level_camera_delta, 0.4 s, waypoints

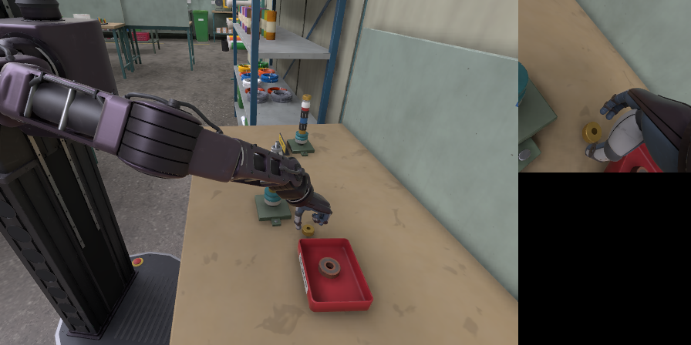R 144 472 493, 0 100 -1, 92 0 38, 48, tips 13 9 105, 20 70 105, 5 70 105, -9 34 56, -18 33 50. Camera 506, 2 55 84, 100 -3 0

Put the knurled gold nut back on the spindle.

R500518499501500499488t500506499i500494500m500494500r500499500l501500500
